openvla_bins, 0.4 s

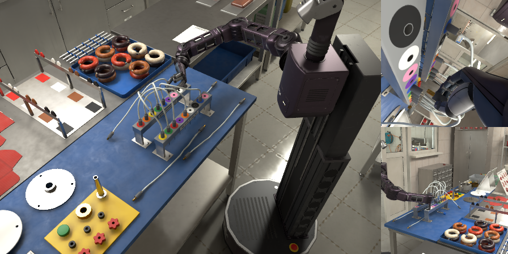R -90 -168 1403, -74 63 -25, 65 56 -52, 11, tips 13 27 104, 20 50 105, 6 50 104, -8 36 47, -18 36 43. Base. Camera 1077, 0 -68 -73

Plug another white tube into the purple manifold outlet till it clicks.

128 143 144 120 123 133 0 128 128 128 128 128 128 128 128 128 128 128 128 128 128 128 128 128 128
